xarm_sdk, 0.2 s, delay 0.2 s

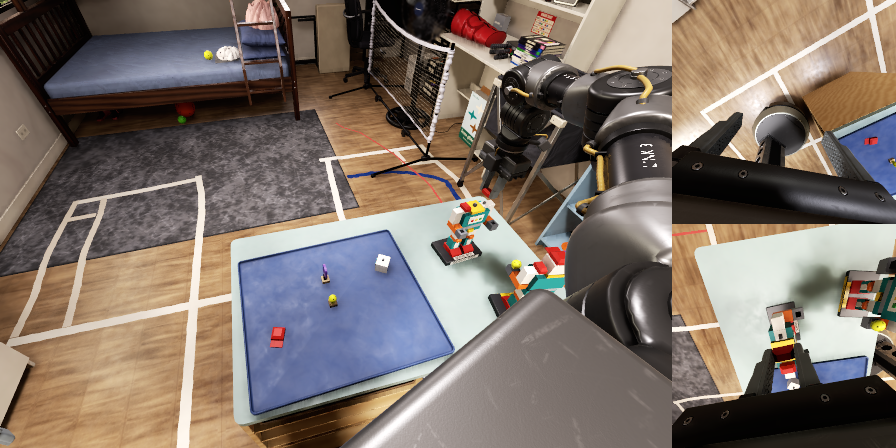R 421 -739 251, 0 1 -100, -97 25 0, 27. L 399 320 299, 0 -1 -100, 48 -88 1, 110. Base. Camera 118 -45 779, 58 -39 -72, -56 -83 0
right.set_servo_cartesian([421.1, -738.9, 250.7, -180.0, 0.7, -104.3])
right.set_gripper_position(212)
left.set_servo_cartesian([399.2, 319.9, 299.0, 179.7, 0.2, 28.4])
left.set_gripper_position(850)
base.move(0.0, 0.0, 0.0)

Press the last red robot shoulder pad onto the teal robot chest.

right.set_servo_cartesian([422.8, -747.2, 236.4, -179.9, 0.2, -105.3])
right.set_gripper_position(0)
left.set_servo_cartesian([399.1, 320.1, 299.2, 179.6, 0.2, 28.4])
